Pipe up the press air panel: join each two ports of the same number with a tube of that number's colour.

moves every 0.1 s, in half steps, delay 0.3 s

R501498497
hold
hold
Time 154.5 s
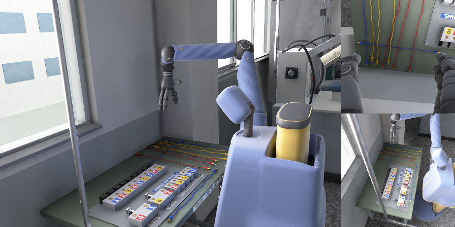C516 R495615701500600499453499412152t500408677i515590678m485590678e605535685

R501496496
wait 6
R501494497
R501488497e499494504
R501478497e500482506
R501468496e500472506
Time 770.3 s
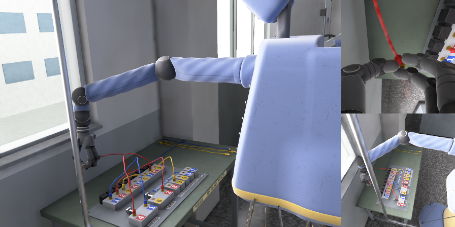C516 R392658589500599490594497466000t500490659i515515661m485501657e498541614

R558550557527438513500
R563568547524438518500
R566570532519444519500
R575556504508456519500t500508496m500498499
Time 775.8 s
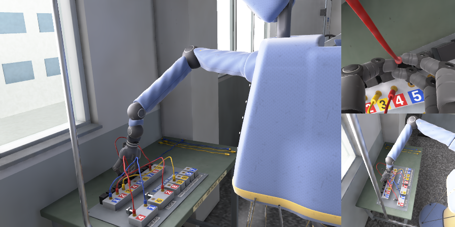C516 R433681600470595510582521553000t500488660i515515661m485499657e532538647

R528470496512500492500t500521486i500476485m500490493
R518480497t500517489i500478487m500493495
Rt500518488i500477486m500492494
hold
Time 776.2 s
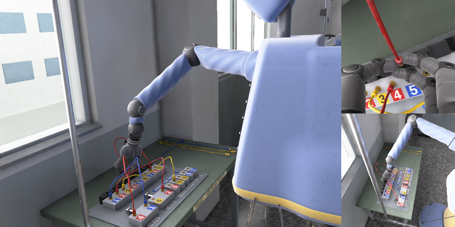C516 R437676600472595514583516554000t500489659i515515661m485499657e531533646

Rt500515491i500480488m500494496
R501496497502500499500t500511494i500482490m500497498
Rt500509495i500484491m500498499
hold
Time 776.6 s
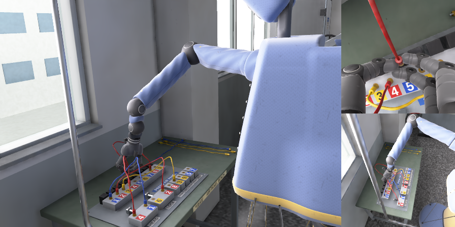C516 R438676600473595515583515554000t500489659i515515661m485499657e531533646

hold
R494478502499500496500e496486495
R489454504496500493500e498474494
R485424505495500491500t500511494i500483490m500497498e505458496
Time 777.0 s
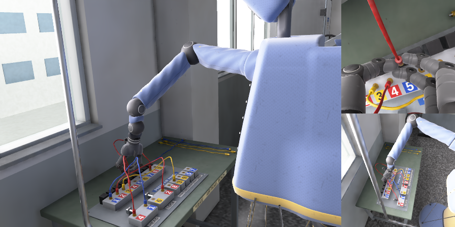C516 R438675599473595516583514554000t500489660i515515661m485499657e530533645

R487404504495500491500t500510495i500484491m500498498e509446495
R488388502496502493500t500512493i500482489m500496497e516440497
R494382500496502495500t500514491i500480488m500494496e517438495
R497376499498500494500t500517490i500479487m500493495e519436494
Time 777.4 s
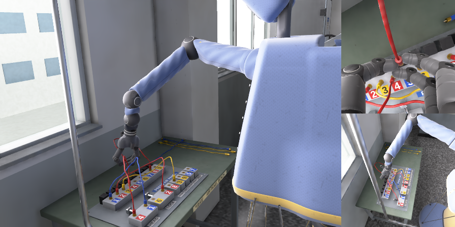C516 R435661601479597513584511554000t500489660i515515661m485499657e531522644

R503378495498502494500t500519487i500477485m500491493e520434492
R518384484498508494500t500520486i500475484m500490492
R538390474498512494500t500521485i500474483m500489491
R561408460499520496500m500489492
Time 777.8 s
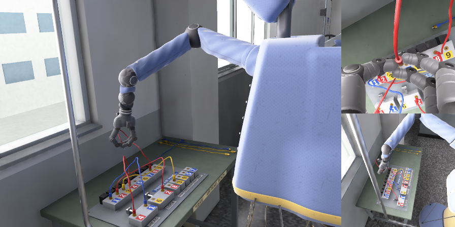C516 R434634601482598511585510552000t500489660i515515661m485499657e536507643

R580432448499526496500e532460503
R594456439499528496500e528468502
R603474434499530498500e524478503
R605486434499532498500e520486504
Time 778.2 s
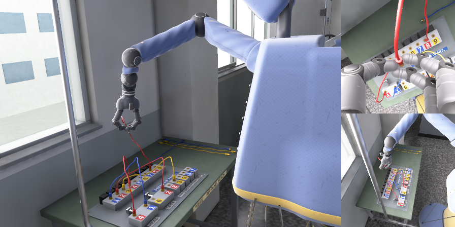C516 R447615594486598512591509539000t500490659i515515661m485499657e544495643

R605492434499532498500e511482495
R603502434501532497500e504456478
R601518435503532497500e487462473
R589548443506526500500e464498478
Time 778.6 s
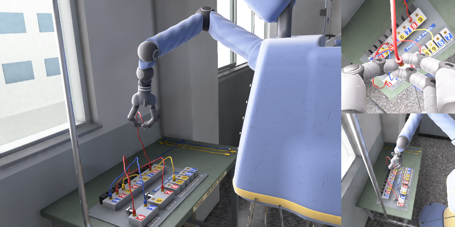C516 R470611580488598515598509517000t500490659i515515661m485499657e549489643

R569580453509520501500e437530480
R543600470509512503500e418552473
R526610482512506505500e408566468
R515612489514502504500e405578463
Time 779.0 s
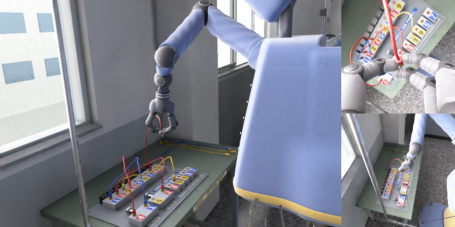C516 R489621569490597521599511498000t500490659i515515661m485499657e540487636

R512612490514500506500e405588456
R510610491514500506500e410592453
R506604494514500506500e418594450
R499594503518498505500e422588445
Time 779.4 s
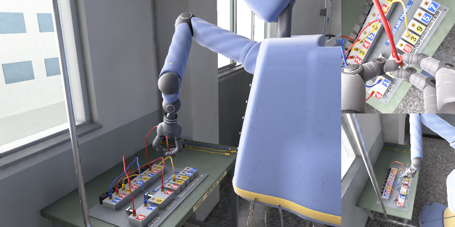C516 R492646567487594531599515496000t500490659i515515661m485499657e518503626

R492580509520498502500e432574442
R490560509517500501500e442540434
R490540509513500500500t500522483i500477488e453508431
R495516504509500501500e473496460
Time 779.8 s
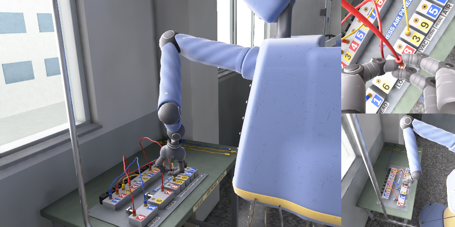C516 R492668568484589542598518499000t500490659i515515661m485499657e500521613

R500502500e493500492
Rt500519485i500479489m500491493
Rt500516488i500481491m500494495
Rt500513491i500484493m500496497
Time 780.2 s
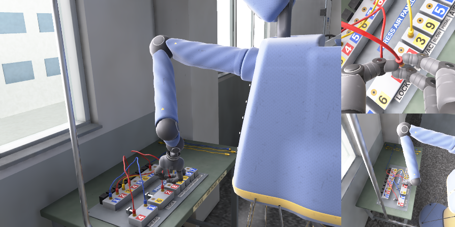C516 R491674569484586548598519500000t500490659i515515661m485499657e493522602

Rt500511493i500486494m500498499
hold
hold
hold
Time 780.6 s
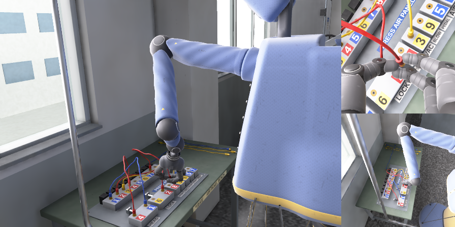C516 R491674570484586548598519500000t500490659i515516662m485499657e493522602

hold
hold
hold
hold
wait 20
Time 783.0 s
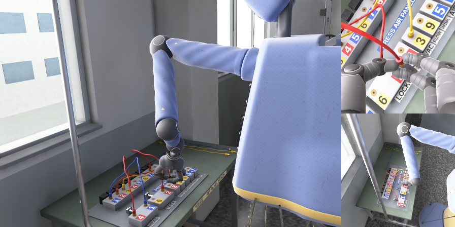C516 R491674569484586548598519500000t500490659i515516662m485500657e493522602

hold
hold
hold
hold
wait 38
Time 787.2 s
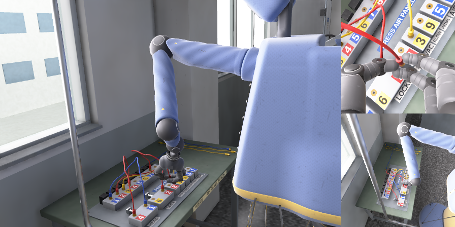C516 R491674569484586548598519500000t500490659i515516662m485500657e493522602

hold
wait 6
R497504516504500501500
R494512533507498502500
R492518540509498503500
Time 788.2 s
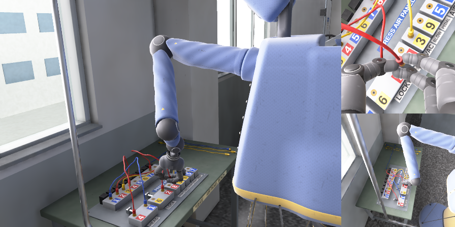C516 R491674569484586548598519500000t500490659i515516662m485500657e493522602

R492520540509500503500t500513491i500483492m500495497
R495520525505500503500t500511493i500485493m500497498
R498518507
R502510499
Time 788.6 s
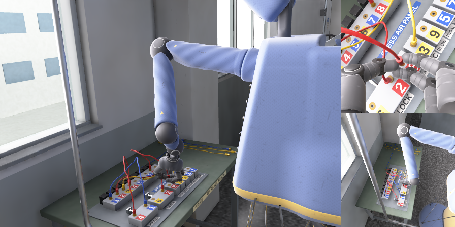C516 R489678578482583553598521502000t500490659i515516662m485500657e493526604

hold
hold
hold
hold
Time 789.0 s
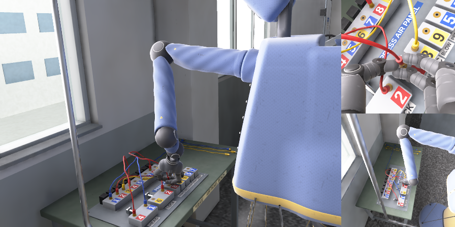C516 R488680579481583553598521502000t500490659i515516662m485500657e493528604

hold
hold
hold
hold
hold
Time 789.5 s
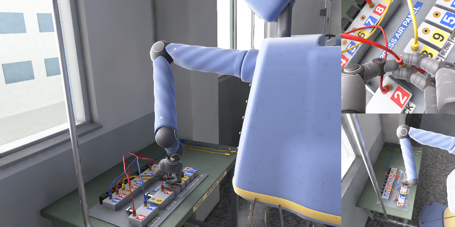C516 R488680579481583553598521502000t500490659i515516662m485500657e493528604

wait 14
R501498496503500501500
R501498496504500501500
R501500496
R501502497
R502504499
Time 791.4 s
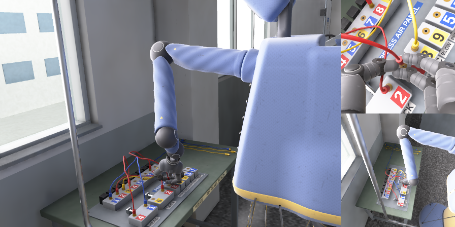C516 R488680579480582554598522503000t500490659i515516662m485500657e492529602

hold
R499502496
Rt500512491m500496497
R501502497t500514490i500483491m500494496
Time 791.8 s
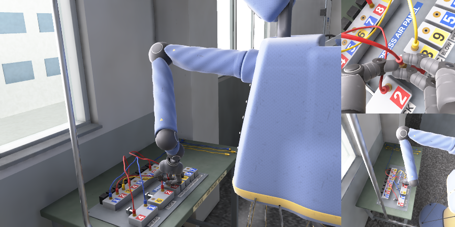C516 R488681579480582554598522503000t500490659i515516662m485500657e492530602

R504504499t500516488i500481490m500492495
R501504497t500518487i500479489m500491494
R499504496t500520485i500478488m500489493
Rt500522483i500476486m500488491
